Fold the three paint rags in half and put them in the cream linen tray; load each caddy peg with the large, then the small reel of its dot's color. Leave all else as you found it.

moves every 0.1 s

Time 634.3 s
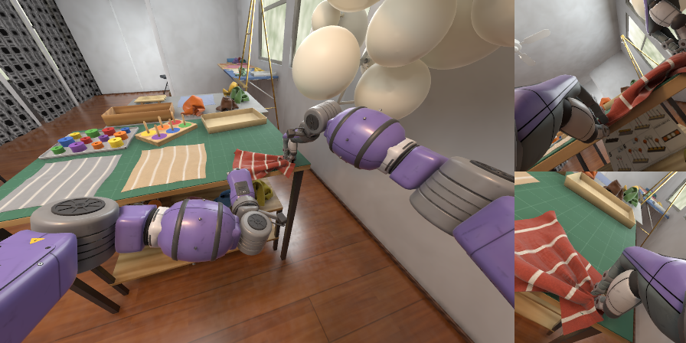C537 R526591380496600502472497596000t512541622i522549625m505553625r487547621e572549291 L484596355478562576517579441000t515460625i521444625m504446626r487451622e428565288 E500537

Lt500494500i500505500m500505500
Lt500494499i500506499m500506499
Lt500493499i500507498m500505499
Lt501489497m500504498
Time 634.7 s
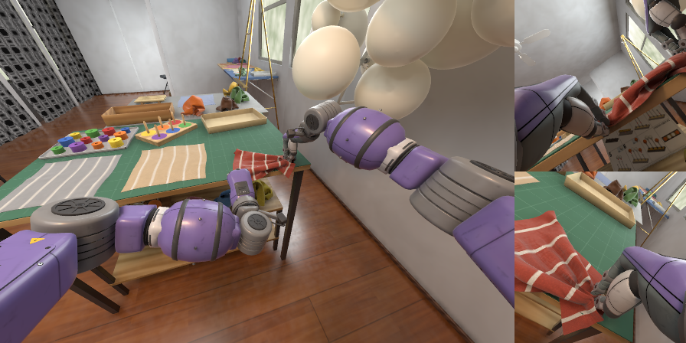C537 R526591380496600502472497596000t512541622i522549625m505553625r487547621e572549291 L484596355478562576517579441000t514460626i522448626m504450626r487453622e428565288 E500537

Lt503475490i498513495m500507496
Lt505461481i497522490m501513493
Lt506459479i497524489m502514493
hold
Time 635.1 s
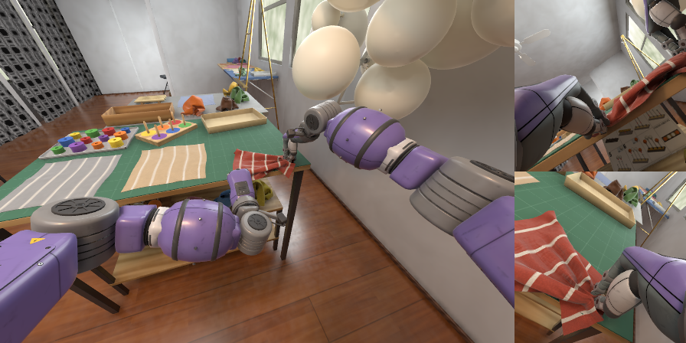C537 R526591380496600502472497596000t512541622i522549625m505553625r487547621e572549291 L484596355478562576517579441000t513454625i522449626m503450627r487453622e428565288 E500537

hold
Li497524488
hold
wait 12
R500500502501500501500
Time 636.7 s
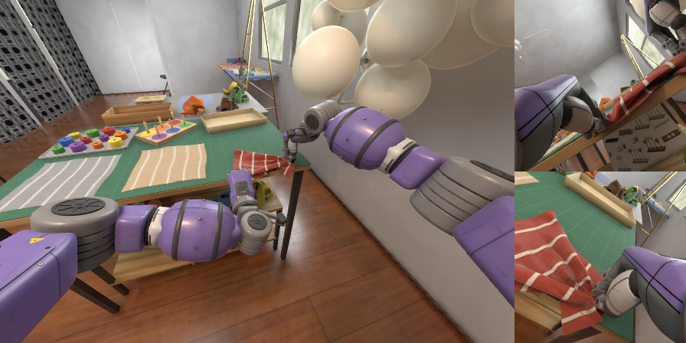C537 R526590380496600502472496596000t512541622i522549625m505553625r487547621e572549291 L484596355478562576517579441000t512453624i521449626m501449627r487453622e428565288 E500537

R500500504502500501500
R500500505503500501500
R499500504503500501500
R500500504503500501500
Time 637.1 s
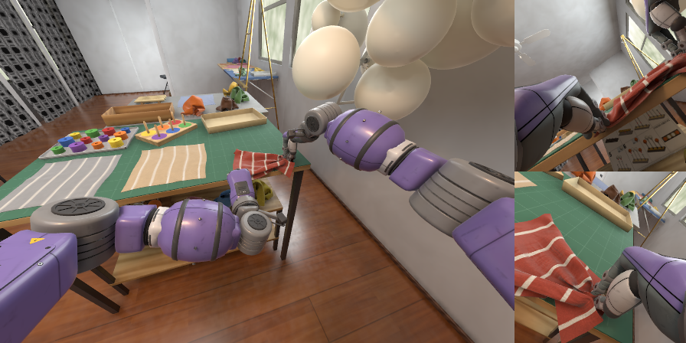C537 R526590382494600507472492596000t512541622i522549625m505553625r487547621e572550291 L484596355478562576517579441000t512453624i521449626m501449627r487453622e428565288 E500537

R500500504503500501500
hold
hold
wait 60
R500501502502500501500
